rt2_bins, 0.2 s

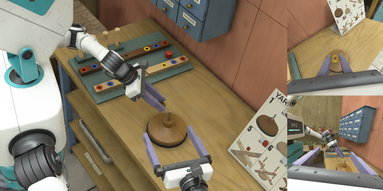R 427 -189 1094, 6 100 -7, 100 -6 -7, 128. L 517 42 955, 64 -27 -72, -39 -92 -1, 34. Base. Camera 49 -795 2002, 29 62 -73, 93 -36 7

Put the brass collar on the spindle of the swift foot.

0 128 128 128 128 128 128 0 127 127 125 128 128 128 255 128 128 128
